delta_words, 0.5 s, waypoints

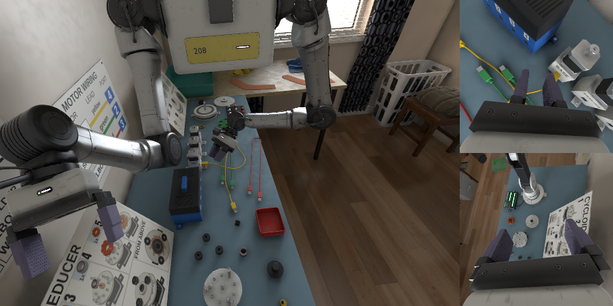R -232 294 145, 35 66 -67, -92 9 -39, 94. L -94 620 691, -56 64 -52, -68 0 73, 28. Base. Camera 1480, -3 66 75, 100 5 0

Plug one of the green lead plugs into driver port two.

R right 0 L right 16 down 7 near 24 tipnear 2 ccw 35 tipleft 1 B500500500
